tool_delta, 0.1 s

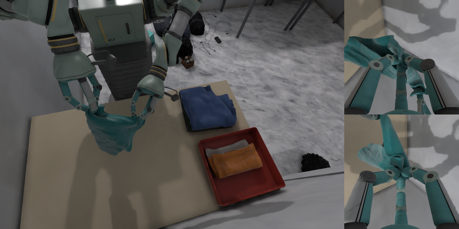R -204 419 221, 15 83 -53, -35 -46 -82, 4, tips 0 -12 144, 10 3 144, -8 3 143. L -85 522 239, -36 38 -85, 66 -55 -52, 1, tips 0 8 148, 5 -7 147, -8 -6 148. Base. Camera 897, 4 90 44, 100 -5 0

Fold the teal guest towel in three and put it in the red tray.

R500500500500500500510t500519489i474488480m525488480 L500500500500500500538t500471480i469522470m535522469 B500500500
